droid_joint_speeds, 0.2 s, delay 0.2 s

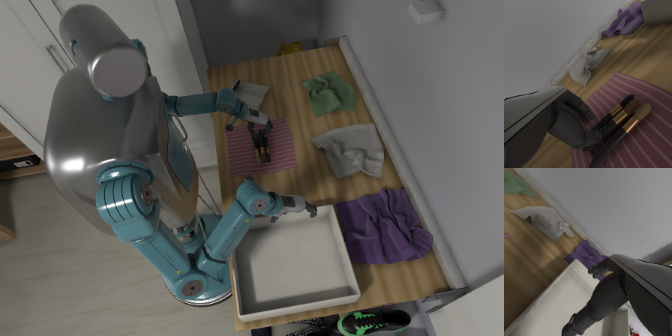R joints 10 21 -17 128 9 -92 26, 420 -210 952, 0 0 -100, 100 0 0, 96, tips 15 -12 123, 21 106 124, 4 106 125. L joints -5 18 -13 116 6 -67 15, 396 212 841, 0 0 -100, -99 11 0, 22, tips 15 -28 124, 21 -65 125, 4 -65 125. Torso joints 389. Base. Camera 318 -638 1915, 1 55 -84, 98 -18 -11

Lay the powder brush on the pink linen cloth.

[0.00, 0.00, 0.00, 0.00, 0.00, 0.00, 0.00, 0.00, 0.000, 0.000, 0.000, 0.000, 0.000, 0.000, 0.000, 0.000, 0.000, -0.10, 0.41, 0.26, -0.03, 0.62, 0.11, -0.26, 0.74, 0.000, 0.006, 0.000, 0.000, 0.000, 0.000, 0.000, 0.000, 0.000, 0.000, 0.000, 0.000, 0.00]
